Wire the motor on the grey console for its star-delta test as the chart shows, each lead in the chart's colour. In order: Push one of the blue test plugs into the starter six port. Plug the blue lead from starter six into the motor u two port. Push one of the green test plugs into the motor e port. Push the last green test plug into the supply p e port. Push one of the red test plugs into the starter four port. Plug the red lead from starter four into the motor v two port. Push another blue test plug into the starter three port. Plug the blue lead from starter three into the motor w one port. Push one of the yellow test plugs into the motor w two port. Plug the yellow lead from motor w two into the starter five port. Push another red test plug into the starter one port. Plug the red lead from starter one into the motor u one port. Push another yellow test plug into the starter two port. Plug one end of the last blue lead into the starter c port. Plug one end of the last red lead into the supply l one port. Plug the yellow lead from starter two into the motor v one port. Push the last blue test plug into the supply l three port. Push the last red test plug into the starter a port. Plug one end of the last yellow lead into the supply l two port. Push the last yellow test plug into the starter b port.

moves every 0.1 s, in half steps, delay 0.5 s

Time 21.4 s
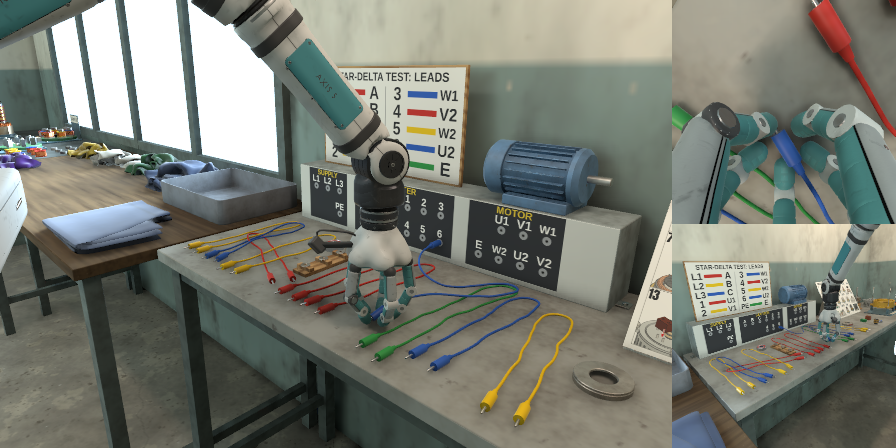C518 R516601433500600499581501559029t500477647i521493646m513518646r487518646l479493647e449467404

R498484496i496501500m500501500r500501500l505502500
Ri496501501l505502500
R498494499i496501500l506502500
Ri495502500l506502500
Ri494502500l506502500
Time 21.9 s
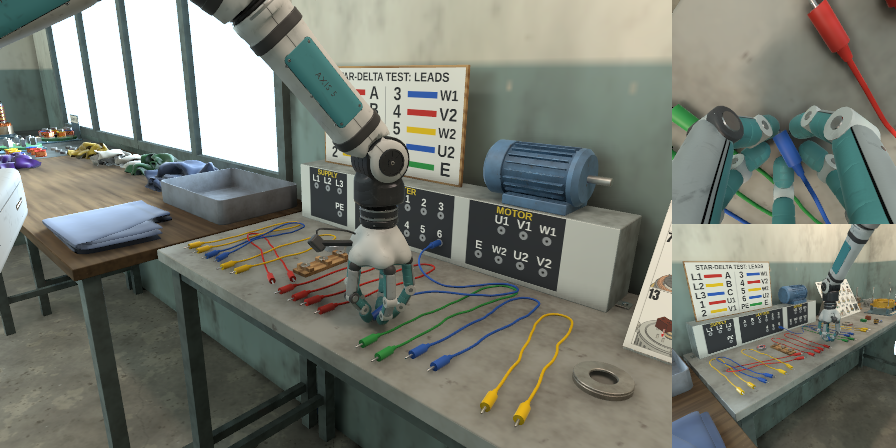C518 R516600433500600499581501559024t500480647i519494646m512516647r487516647l482494647e448467404

Rt500503499i496501498m497496498r503497498l504501497
hold
hold
R508498503t500502499i495501496m497496498r503496498l506501496
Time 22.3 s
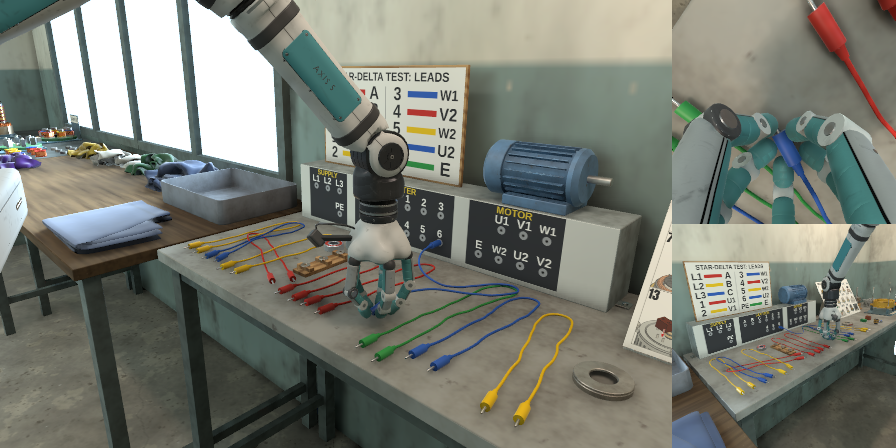C518 R516598433500600499581500559027t500478647i515495647m512517647r487517647l487496647e448465404

R513496509t500506497i489503493m493492495r507491495l512503493
R513496509t500510494i483505489m490487491r510487491l518505488
R512494508t500511494i481506488m489486490r511487490l520506487
Rt500509495i481505488m489488491r510489492l520505487
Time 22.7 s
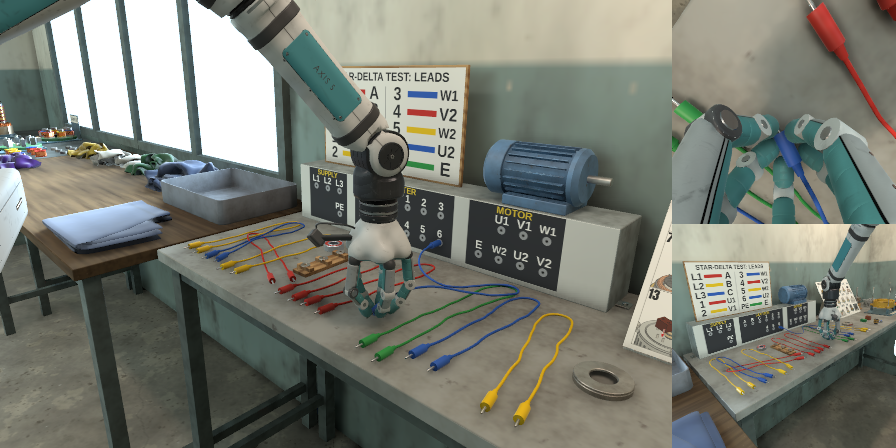C518 R516598433500600499581500559024t500480646i514496648m512516646r488516646l488497648e447465404

R503498499t500504498m491490492r508491493l518506487
Ri483507489
Rm492490492l518507487
hold
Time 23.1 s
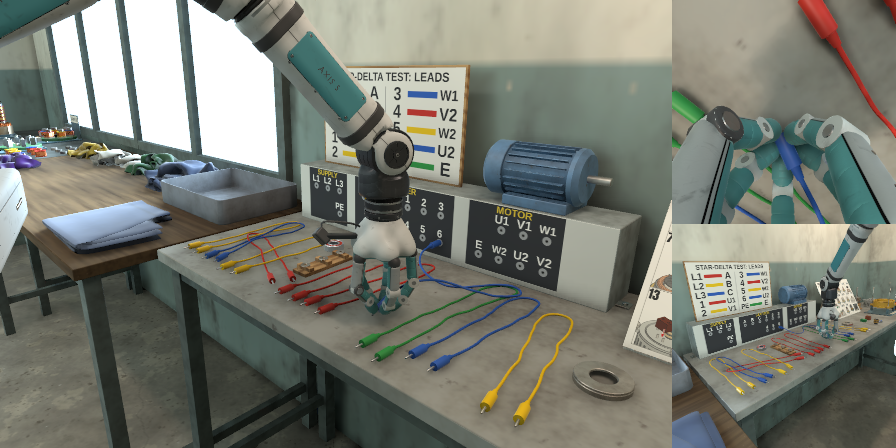C518 R518598435500600499581500559017t500483644i513496646m511512645r490512644l489497646e448467405

Rt500509494i475510480m487483485r512485487l526509479
Rt500513491i469511474m483478479r515480481l532511472
R498488499t500513491i469511473r516480481
R502468501
